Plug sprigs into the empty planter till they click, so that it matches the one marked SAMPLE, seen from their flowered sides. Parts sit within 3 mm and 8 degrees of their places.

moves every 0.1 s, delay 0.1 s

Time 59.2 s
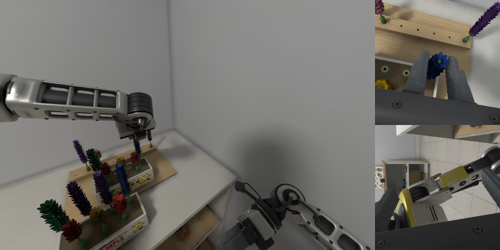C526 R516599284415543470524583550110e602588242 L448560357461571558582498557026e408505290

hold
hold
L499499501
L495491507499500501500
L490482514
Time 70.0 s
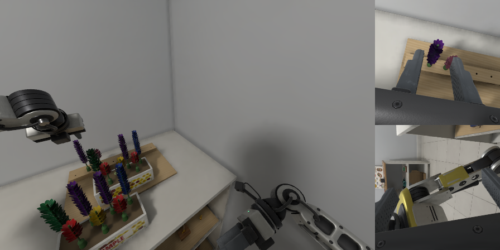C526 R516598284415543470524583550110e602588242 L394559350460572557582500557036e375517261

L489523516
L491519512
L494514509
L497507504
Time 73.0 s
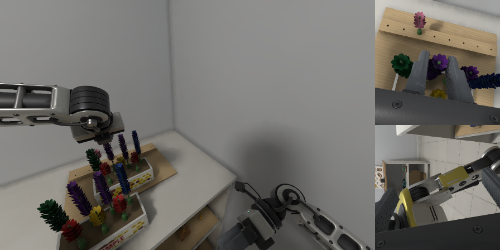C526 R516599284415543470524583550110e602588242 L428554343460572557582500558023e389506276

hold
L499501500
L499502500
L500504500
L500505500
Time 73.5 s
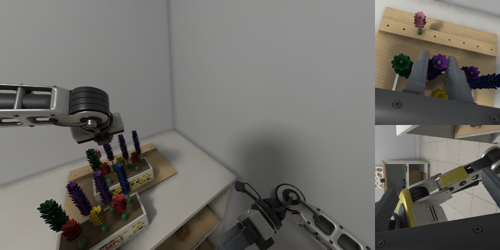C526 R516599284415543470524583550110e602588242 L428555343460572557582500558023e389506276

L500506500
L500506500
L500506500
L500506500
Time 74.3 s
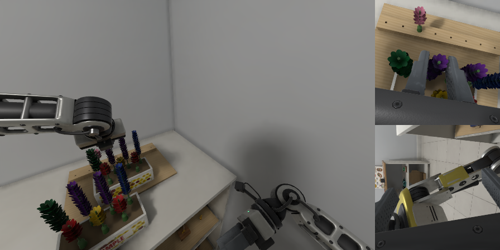C526 R516599284415543470524583550110e602588242 L428559344459571557582500558023e389508277

L500510500
L499512500
L499514500e500501501
L499516500
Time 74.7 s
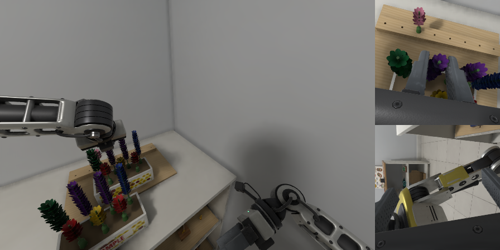C526 R516599285415543470524583550110e602588242 L428560344459570558581499558023e389508277

L499501501498500499500
L499501500
hold
hold
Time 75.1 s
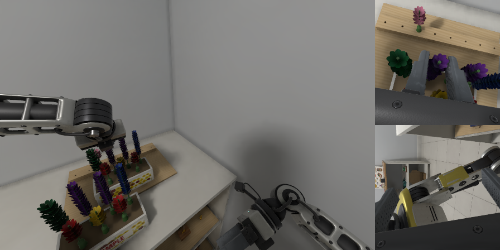C526 R516599284415543470524583550110e602588242 L428560343459571557581500558023e389508277

hold
hold
L500499500499500500500
L500498500
hold
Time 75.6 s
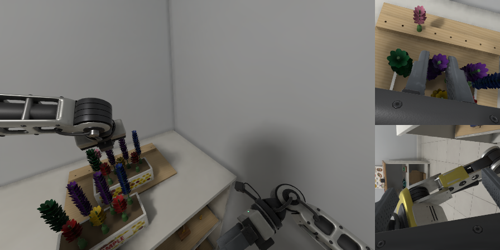C526 R516599284415543470524583550110e602588242 L428560343460572557581500558023e389508276

hold
hold
L500500500500500500500
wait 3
L500500500500500500513
hold
hold
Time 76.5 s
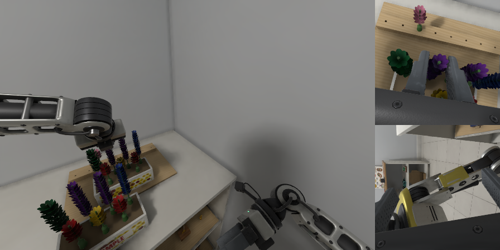C526 R516599284415543470524583550110e602588242 L428560343460572557581500558036e389508276

hold
L501497498
L504488495
L507478490
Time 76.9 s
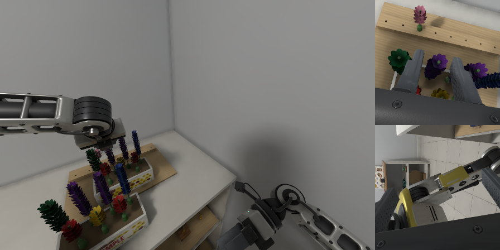C526 R516599284415543470524583550110e602588242 L429558342460572557581500558036e389507276

L512471484
L517468478
L520470474
L519475475e509481496
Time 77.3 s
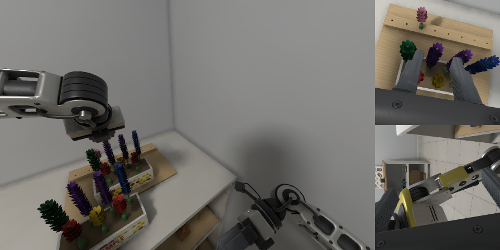C526 R516599284415543470524583550110e602588242 L435545334460572557582500558036e391501274

L515482479
L511489486
L505495494
hold
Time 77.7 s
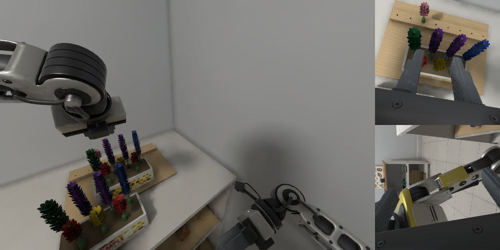C526 R516599284415543470524583550110e602588242 L440539327460572557581500558036e393496273

hold
hold
hold
hold
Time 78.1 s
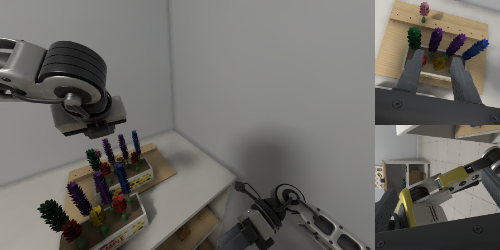C526 R516599284415543470524583550110e602588242 L440539327460572557581500558036e393496273

hold
hold
hold
hold
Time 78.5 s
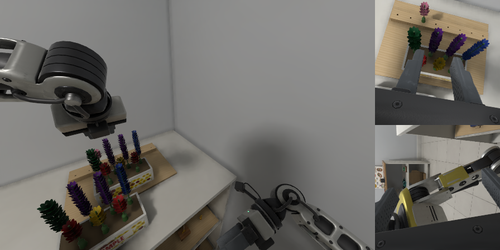C526 R516599284415543470524583550110e602588242 L440539327460572557581500558036e393496273

done
